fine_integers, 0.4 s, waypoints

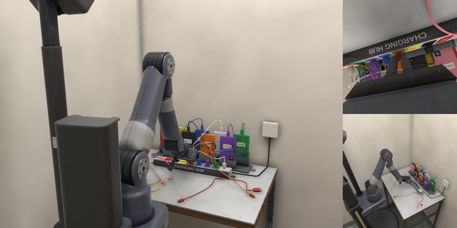R 543 -96 55, 79 -14 -60, 18 98 1, 15. Base. Camera -804 -391 590, 94 27 -22, 27 -96 -1
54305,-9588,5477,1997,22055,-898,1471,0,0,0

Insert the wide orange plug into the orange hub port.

54316,-9641,5729,2067,22303,-864,774,-3,-14,-2
